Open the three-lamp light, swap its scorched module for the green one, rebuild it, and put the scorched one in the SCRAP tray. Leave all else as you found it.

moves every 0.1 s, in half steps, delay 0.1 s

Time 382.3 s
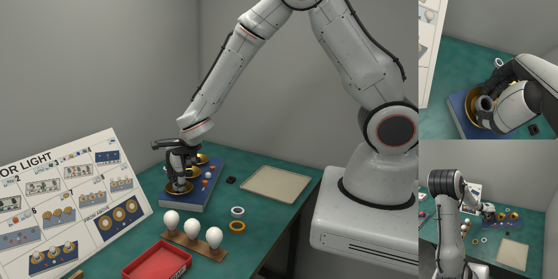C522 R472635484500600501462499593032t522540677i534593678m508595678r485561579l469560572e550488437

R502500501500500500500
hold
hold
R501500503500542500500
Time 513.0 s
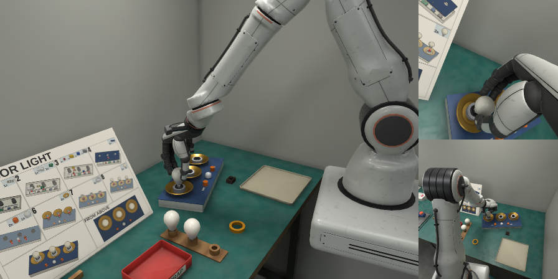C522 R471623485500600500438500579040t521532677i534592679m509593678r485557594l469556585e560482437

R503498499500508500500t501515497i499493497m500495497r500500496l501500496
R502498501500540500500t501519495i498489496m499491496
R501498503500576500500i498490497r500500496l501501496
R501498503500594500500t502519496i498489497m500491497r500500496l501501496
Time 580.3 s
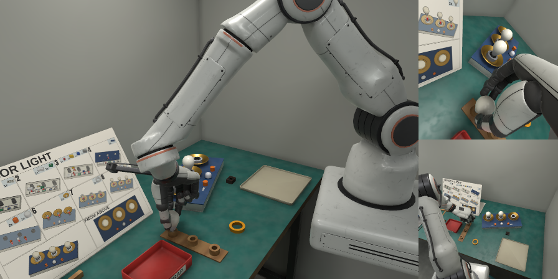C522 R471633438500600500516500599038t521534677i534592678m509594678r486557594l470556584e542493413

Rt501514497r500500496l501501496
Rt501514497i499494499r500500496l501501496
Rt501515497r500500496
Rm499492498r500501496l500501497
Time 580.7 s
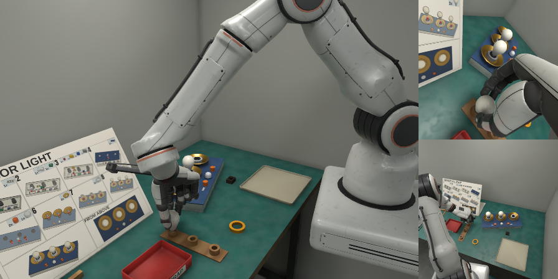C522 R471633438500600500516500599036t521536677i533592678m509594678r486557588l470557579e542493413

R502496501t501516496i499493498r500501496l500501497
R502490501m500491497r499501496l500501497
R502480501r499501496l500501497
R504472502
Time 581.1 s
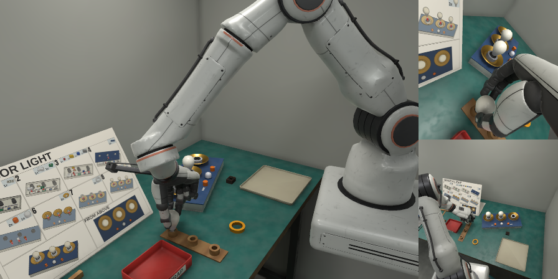C522 R471632438500600500516500599036t521536676i533592678m509594678r486558583l470558575e542493413

R507466505r500502498l500501498
R515458526500496500500t501517496
R526454552500492500500i499493498r500502499
R536466575500488500500t502518496i499492498m499490497r499502499
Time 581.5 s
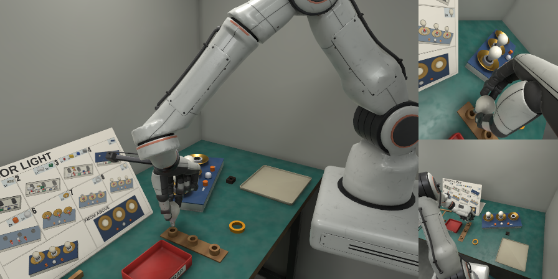C522 R472625440500600500515500599036t521536676i533592678m509594678r486559580l469559572e547489415

R543480589500486500500t502520496
R545488594500484500500
R545488594502484501500
R543488596503484499500
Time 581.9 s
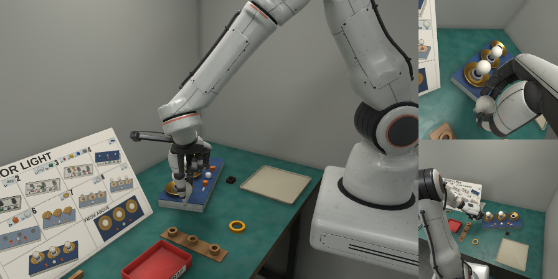C522 R480620458500600499504501600035t521536677i534592678m509594678r485561579l469560572e557482423

R538488596503482499500
R532490600502482501500
R528490600504482502500
R521488602504482502500
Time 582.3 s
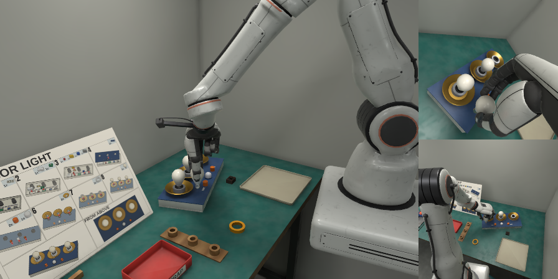C522 R488618479500600499490501599035t521536677i534592678m509594678r485561579l469560572e566478430

R514488601502482501500
R507488604502482501500
R500488604504482502500
R494488604504482502500
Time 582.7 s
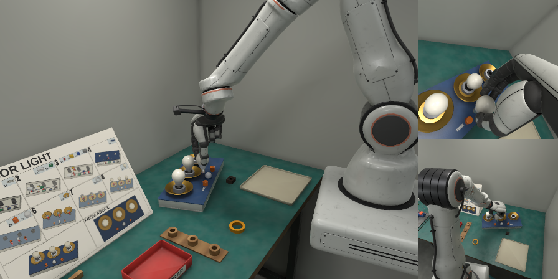C522 R491615504500600499474501597035t521536677i534592678m509594678r485561579l469560572e569478440

R490488602502484501500
R489488599502486501500
R490488593504488502500
R491490580504490502500
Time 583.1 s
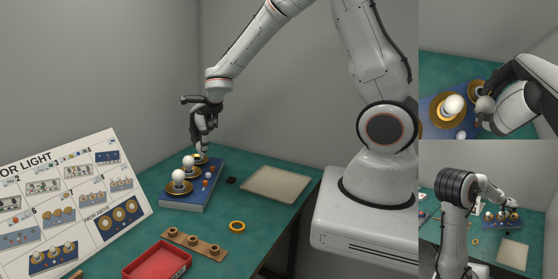C522 R490614524501600499463502593035t521536677i534592678m509594678r485561579l469560572e568481447

R492490566502492501500
R494490552502494501500
R496492535
R498496516
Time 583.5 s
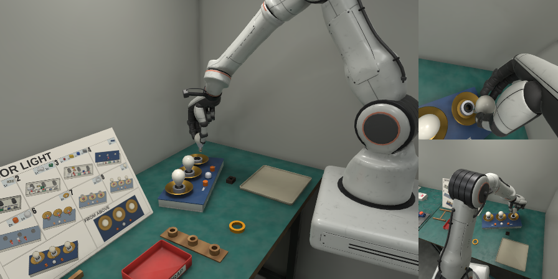C522 R488612539501600499457501590035t521536677i534592678m509594678r485561579l469560572e566484455

hold
R500496500
hold
R498500499501500503500t501518496
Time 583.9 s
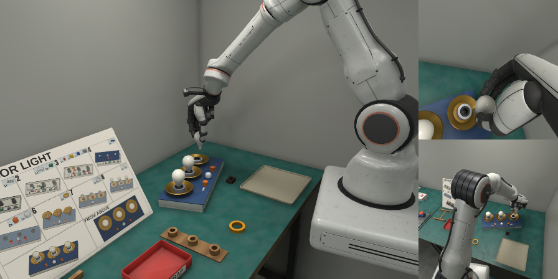C522 R488612541501600500457500590035t521536677i534592678m509594678r485561579l469560572e566485456

R492512494t501516496i499493498m500491497
R486522492t501514497i499494498m500492497
R488528493t501513497m500493497
R493526495
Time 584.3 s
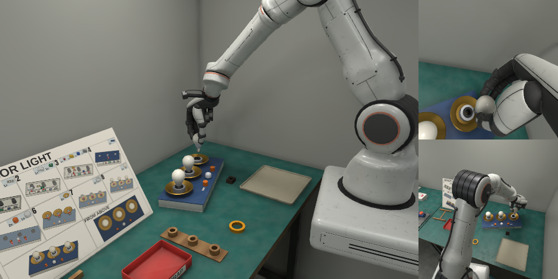C522 R486615540500600500457500590035t521536677i533592678m509594678r485561579l469560572e564486457

R499522497t501512497i499495499
R501516498m500494498
R503512499i500496499
R502508501t501511498
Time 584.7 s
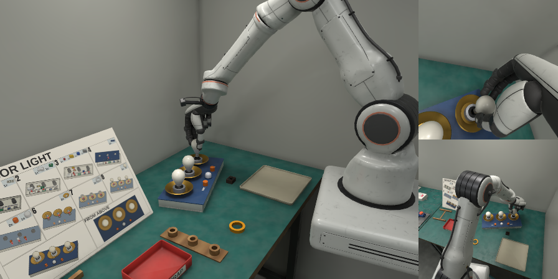C522 R484620540500600500457500590036t521536677i533592678m509593678r485561579l469560572e561488458

R502508501
R502506501
R503506499t500511498
R502504501
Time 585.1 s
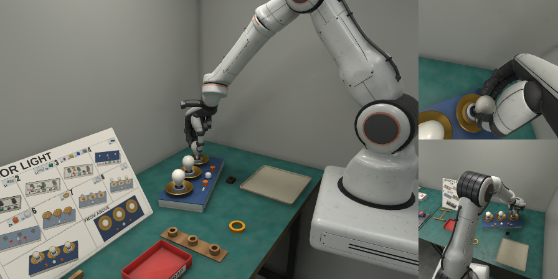C522 R485622540500600500457500590036t521535677i534592678m509594678r485561579l469560572e560489459

hold
R502500501
hold
hold
R501500503500538500500t501517496i499494499m500493498l501500501
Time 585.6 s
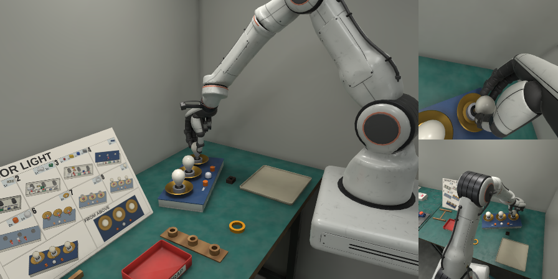C522 R484623540500600500457500590036t522535677i534591678m509593678r485561579l469560572e560490459

R501500503500576500500t501521495i499493498m500492497
R501500503503592499500
R500500504501592498500m499492497
R500500504501590498500
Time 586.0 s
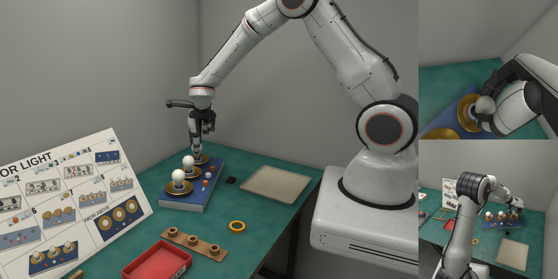C522 R485623540499600500501500600035t521535677i534590677m509593678r485561580l469560572e554493458

R500500504501592498500
R501498503501592498500
R501500503501590498500
R501500503499586497500t506521495
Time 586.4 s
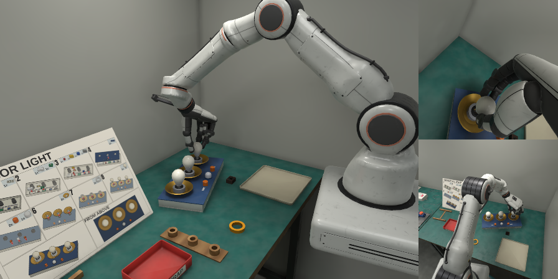C522 R485623541499600500565500576035t519535677i534590677m508593678r485561580l469560572e542506462

R501498503498580499500
R501500503500572500500
R501500503500564500500
R501498503499558502500m500489497
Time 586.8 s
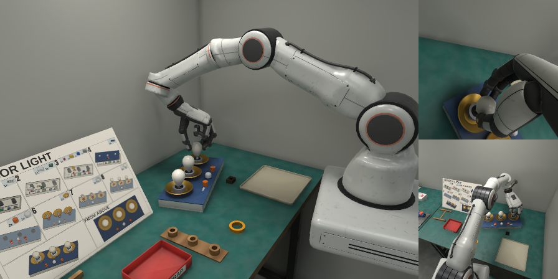C522 R485623541500600501597499525035t520536676i534590677m508594678r485561580l469560572e534526470

R501500503497544501500t503510498i499496499m500494498
R499500502497522501500t500501500i500499500m500499500l500500501
R499498502499506502500t499498500i500501500m500500499l500500501
R502494501t499497500m500500499l501500500
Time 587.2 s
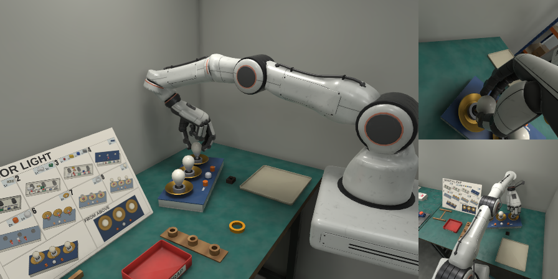C522 R485623541500600500600500493035t520537676i534592678m508596679r485561580l469560573e532542475

R503494499500488500500t500497500i500501500m500500499l501500500
R501494498500466500500t500497500i500502500m500501500
R502494496500448500500t501494500i500509500m500507500r500499502l500499502
R502496496502440501500t501496500i500509500r500500505l501496505
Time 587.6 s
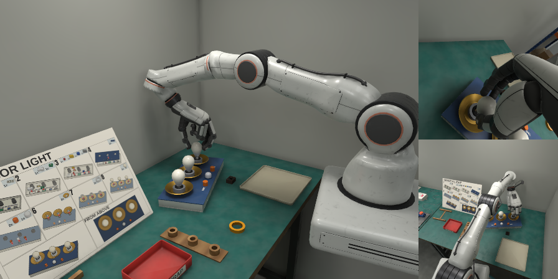C522 R485623542500600500600500505040t520534676i534593678m508598678r485561580l469560573e532535473

R499496497502432501500m500504500r500498505l501498504
R499496497500424500500r500497509l501498507
R502496496500416500500t501500500
R502496496502412501500r500499507l501499506
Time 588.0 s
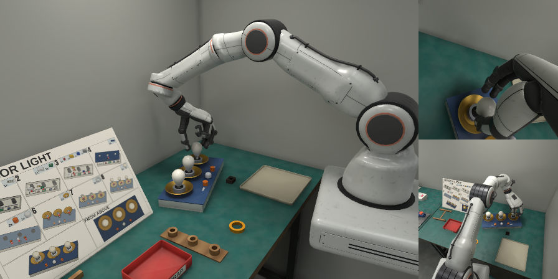C522 R485623542500600500584500554052t520530676i534602678m508604678r486558586l469556578e537515466

R502496496502410501500r500500503l501500502
R502496496502408501500r500500502l501500502
R502496496501412503500
R502496496501412503500t500501501i499499501m501498500
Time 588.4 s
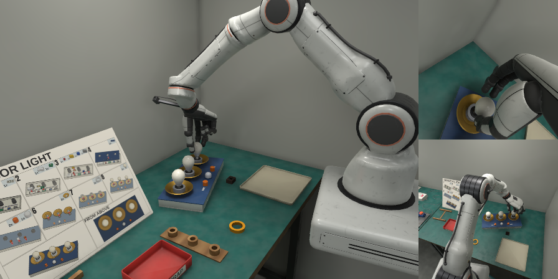C522 R485623541501600500531500595052t521530676i534602678m508604678r486557593l470556584e548498459

R503498497501410503500t500504501i500496501m501495500
R504498495499412502500t500504500i500495500m500495500
R503496497499444502500t500506500i500493500m500495500
R502496501501480503500t500506500i500493500m500495500
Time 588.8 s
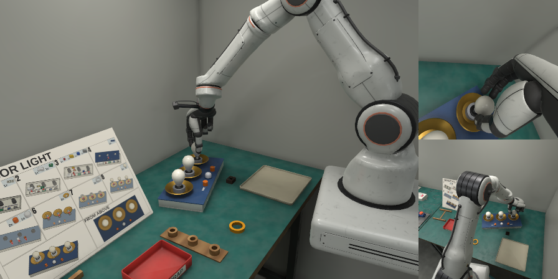C522 R485623540501600500465501594045t521533677i534599678m509599678r486557593l470555584e559490459

Rt500500499i500494500m500495500
Ri500493500m500495500
Ri500498500m500494500
Rt500501500i499498499m500499499
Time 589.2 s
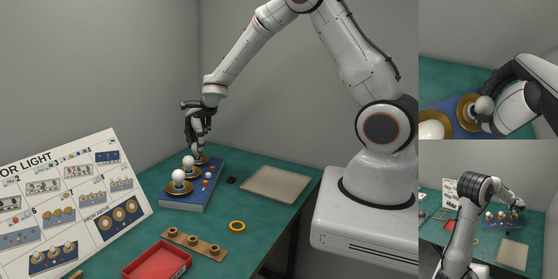C522 R485623540500600500457500590039t521533676i534592679m509594678r486557593l470555584e560489459

Rt501509499i499496498m500498498r500500499l500500499
Rt501516498i499492498m500495498r500500496l501500496
R503498497l501501496
Ri499491498m499494498r500500496l501501496
Rr500500496l501501496
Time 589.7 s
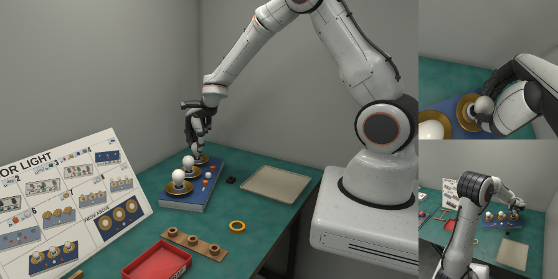C522 R485623540500600500457500590036t522534677i534591679m509592678r486557590l470556581e560489459

Rt500514497r500501496
Rm500494498r500501496l500501497
Rr500501496l500501497
R501498498500518500500t501515497i498490497r500501496l500501497
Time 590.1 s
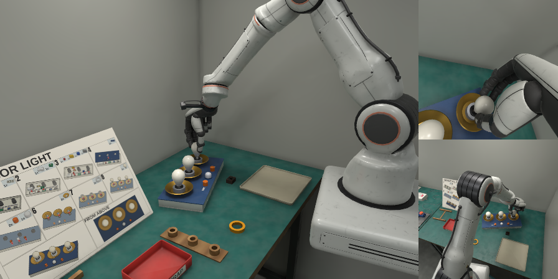C522 R485623540500600500457500590036t522535677i534591679m509592678r486558585l470557577e560489459

R501498498500554500500r500501496l500501497
R500498500500580500500t501516496m500493498r500501497
R502498501501588498500t502518496i498489497m500492497r499502498l500501498
R502498501501590498500t502519495l500501499
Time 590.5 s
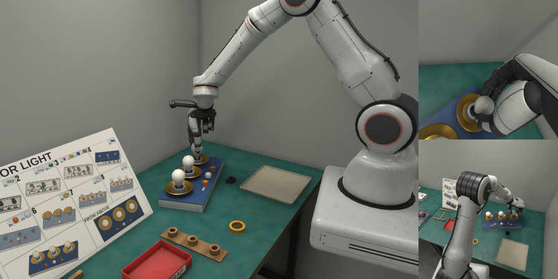C522 R485623540499600500491500600036t520534677i534591678m509592678r486559581l469559573e555492458

R500498500501592498500r499502499
R499498502501592498500
R499498502499590497500
R502498501498588499500t505520496
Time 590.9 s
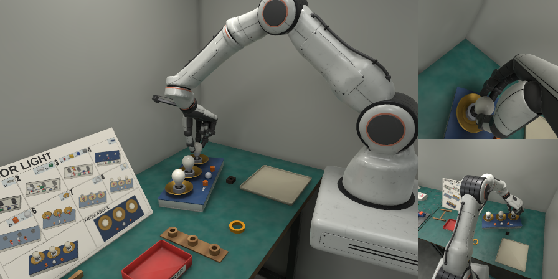C522 R485623541500600501557500582035t519534676i534590678m509592677r485561579l468560572e543503460

R502498501500586500500
R500498500500580500500
R499498502498570499500
R501498503497562501500
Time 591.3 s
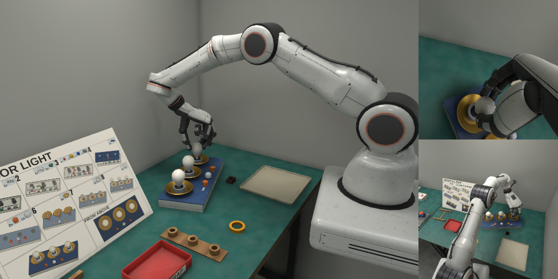C522 R485623541500600501595499531034t520536676i534590678m509593678r485561579l468560572e535522468

R502500501499552502500t503512498i499493498m499493498
R500500500499532502500t501503499i500498499m500498499
Rt500499500i500501500m501500500
Rt500498500i500501500m500501500
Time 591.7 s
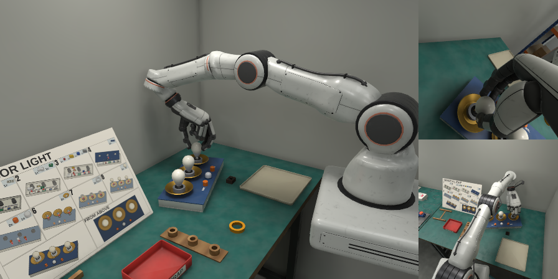C522 R486623541500600500600500494035t520536676i534591678m509594678r485561579l468560572e532539475

R501500498500494500500t500497500i500501500
R501500498500472500500t500497500i500502500m500501500
R501498498500450500500t500494500i499508499m500506499r500499502l500499502
R499494497502440501500t501494500i499511499m500509499r500498506l501498505
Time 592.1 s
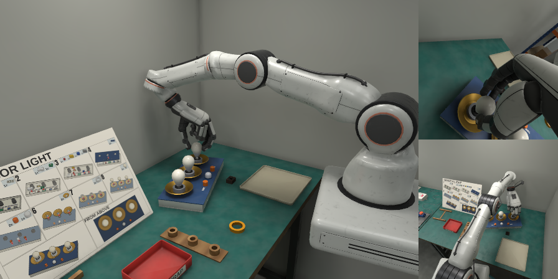C522 R485623541500600500600500507041t520533676i534594678m509596678r485561579l468560572e533531472

R499494497502432501500t501497501i500508500m500506500r500498505l502496506
R501496498500422500500t501500500r500498509l501499505
R502496496500414500500l500500505
R502496496502410501500r500499507l500500504
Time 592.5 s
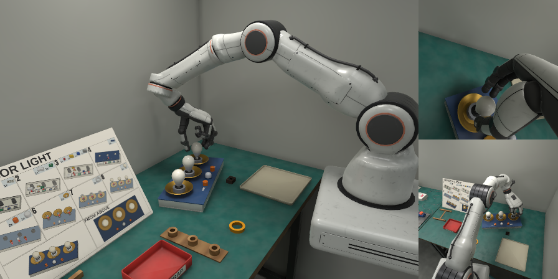C522 R485623541500600500586500552054t521529677i534603678m509604678r486558586l469556578e537516466

R501494498502408501500r500500503
R501496498501410503500r500500502l501500502
R502496496501410503500r500500501l501500502
R502496494502408501500i500498500m500498500l501499502
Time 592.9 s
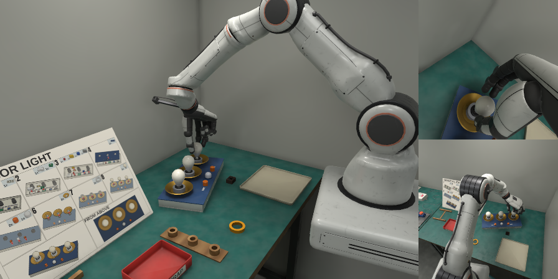C522 R485623540501600500534500594053t521530676i534603678m509604678r486557593l469556582e547499459

R502496496502408501500t500504501i500494500m500495500
R503498497499412502500m500495500
R503496497498442504500t500504500i500494500m500494500
R502494501500478504500t500505500i500494500m500495500
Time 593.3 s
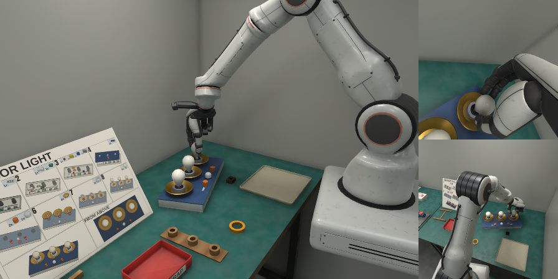C522 R485623539502600500466500594045t521532677i534598678m509599678r486557594l470555584e559490458

Rt500505500i500494500m500494500
Rt500505500i500499500m500499500
R503498499t501506499i499497499m500497499r500500499
R503498499500500500500t501513497i499494498m500494497r500500496l501501497
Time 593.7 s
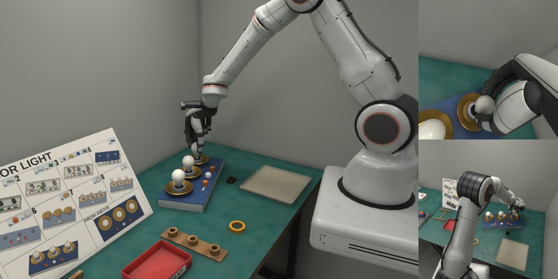C522 R485623539500600500457500590038t521535677i534594679m509595679r486557594l470555584e560489459

Rt502519495i498490497m499490496l501501496
Rr500500496
Rt501519495i498489497m499490497r500500496l501501496
Rr500501496
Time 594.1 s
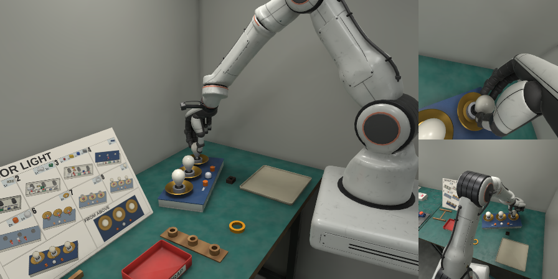C522 R485623539500600500457500590036t521537677i534594678m509594678r486557590l470556581e560489459

Rm500490497r500501496l500501497
Rr500501496l500501497
R502496501
Rr500501496l500501497
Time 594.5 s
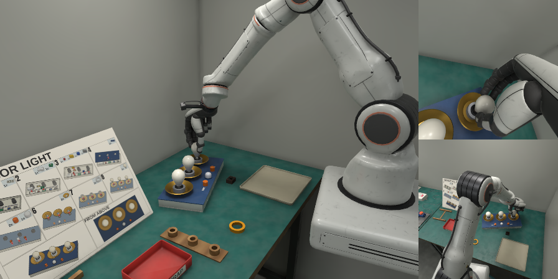C522 R485623539500600500457500590036t521537677i533593678m509594678r486558585l470558576e560489459

hold
Rt501520495r500501497l500501497
R500496500500514500500m500491497r499502498
R502498501500550500500
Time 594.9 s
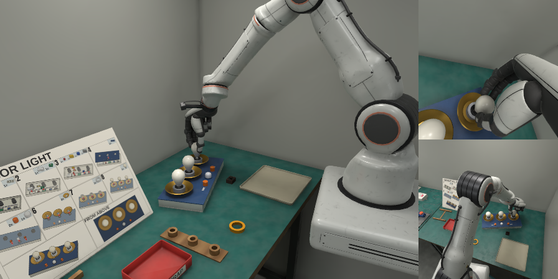C522 R485623540500600500457500590036t521536677i533593678m509594678r486559581l469559573e560489459

R501498503500578500500
R501496503503590499500
R501496503501592498500
R501498503501592498500
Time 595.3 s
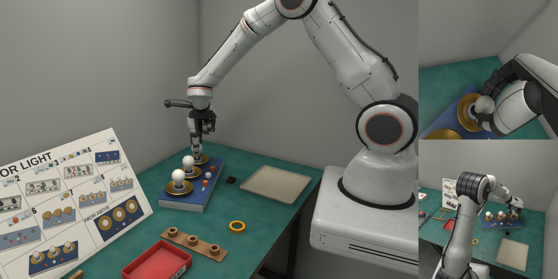C522 R485623540499600500506500600036t521536677i533592678m509593678r485560579l469559572e553493458

R501496503501592498500
R502496501501592498500t503521495i499492498r500501500
R502498501498590499500
R502498501498586499500
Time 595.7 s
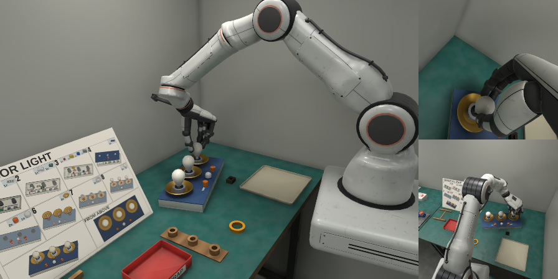C522 R485623541499600501569500572036t519535677i533591678m509593678r486560580l469559572e541507462

R502498501498580499500
R502498501498570499500
R502498501498562499500
R502498501499554502500t503516497i499494499m500493498
